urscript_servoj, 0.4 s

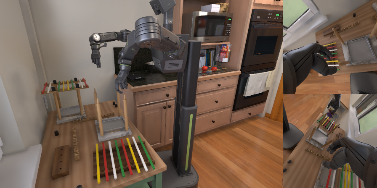R joints 110 46 -110 86 126 -71 -58, 530 -195 403, 0 -20 -98, -2 98 -20, 32, tips 13 17 104, 20 62 105, 5 62 105, -9 34 55, -18 33 50. L joints 116 49 -125 138 75 -78 126, 373 171 316, -26 -19 -95, -75 -58 32, 32, tips 13 -17 104, 20 -62 105, 6 -61 105, -8 -34 55, -18 -33 50. Torso joints 841. Base. Camera 416 1066 614, -16 -92 -35, -98 17 -2
servoj([1.9236, 0.7946, -1.9229, 1.5077, 2.1940, -1.2420, -1.0062]) # right
rq_move(154) # right
set_thumb([0.013, 0.017, 0.104]) # right
set_index([0.020, 0.062, 0.105]) # right
set_middle([0.005, 0.062, 0.105]) # right
set_ring([-0.009, 0.034, 0.055]) # right
set_little([-0.018, 0.033, 0.050]) # right
servoj([2.0287, 0.8514, -2.1744, 2.4063, 1.3158, -1.3671, 2.1975]) # left
rq_move(153) # left
set_thumb([0.013, -0.017, 0.104]) # left
set_index([0.020, -0.062, 0.105]) # left
set_middle([0.006, -0.061, 0.105]) # left
set_ring([-0.008, -0.034, 0.055]) # left
set_little([-0.018, -0.033, 0.050]) # left
set_torso([0.841])
set_base([0.000, 0.000, 0.0000])

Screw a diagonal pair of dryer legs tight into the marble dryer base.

servoj([1.8853, 0.5065, -1.9941, 1.3249, 2.3021, -1.3714, -1.5599]) # right
servoj([2.0409, 0.7439, -2.2612, 2.3908, 1.3234, -1.2953, 2.4156]) # left
rq_move(152) # left
set_thumb([0.013, -0.016, 0.104]) # left
set_base([0.000, 0.000, 0.0003])
